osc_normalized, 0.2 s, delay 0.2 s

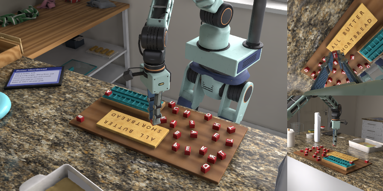R 586 150 113, 0 1 -100, -38 -92 -1, 17. Base. Camera 1244 753 785, -59 -59 -55, -70 72 -2

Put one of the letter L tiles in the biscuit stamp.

[-0.057, -0.233, -0.002, 0.002, -0.005, -0.574, 0.83, 0.000, 0.000, 0.000]
